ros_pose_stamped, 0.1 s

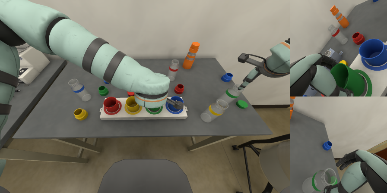R 448 -406 151, 0 0 -100, 64 -77 0, 51, tips 13 7 104, 17 71 106, 3 71 105. L 411 -45 96, 0 0 -100, -98 17 0, 53, tips 13 -6 105, 17 -72 105, 3 -71 105. Base. Head 0 43. Camera 173 -2 441, 59 0 -81, 0 -100 0
right_pose: {position: {x: 0.4478, y: -0.4060, z: 0.1509}, orientation: {x: -0.939, y: -0.343, z: 0.000, w: 0.001}}
right_gripper: {position: 0.0509}
right_thumb: {thumb_x: 0.0127, thumb_y: 0.0074, thumb_z: 0.1043}
right_index: {index_x: 0.0174, index_y: 0.0706, index_z: 0.1055}
right_middle: {middle_x: 0.0032, middle_y: 0.0712, middle_z: 0.1053}
left_pose: {position: {x: 0.4108, y: -0.0450, z: 0.0962}, orientation: {x: 0.643, y: -0.766, z: 0.001, w: 0.000}}
left_gripper: {position: 0.0526}
left_thumb: {thumb_x: 0.0126, thumb_y: -0.0064, thumb_z: 0.1046}
left_index: {index_x: 0.0174, index_y: -0.0718, index_z: 0.1052}
left_middle: {middle_x: 0.0030, middle_y: -0.0713, middle_z: 0.1053}
base: {forward: 0.0000, left: 0.0000, turn_left: 0.000}
head: {pan: 0.000, tilt: 0.751}

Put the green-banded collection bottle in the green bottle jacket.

right_pose: {position: {x: 0.4490, y: -0.4060, z: 0.1490}, orientation: {x: -0.939, y: -0.343, z: -0.001, w: 0.001}}
right_gripper: {position: 0.0513}
right_thumb: {thumb_x: 0.0128, thumb_y: 0.0071, thumb_z: 0.1045}
right_index: {index_x: 0.0174, index_y: 0.0708, index_z: 0.1055}
right_middle: {middle_x: 0.0032, middle_y: 0.0709, middle_z: 0.1054}
left_pose: {position: {x: 0.4108, y: -0.0450, z: 0.0938}, orientation: {x: 0.643, y: -0.766, z: 0.001, w: 0.000}}
left_gripper: {position: 0.0377}
left_thumb: {thumb_x: 0.0137, thumb_y: -0.0265, thumb_z: 0.1026}
left_index: {index_x: 0.0173, index_y: -0.0585, index_z: 0.1043}
left_middle: {middle_x: 0.0033, middle_y: -0.0652, middle_z: 0.1045}
base: {forward: -0.0002, left: 0.0001, turn_left: 0.000}
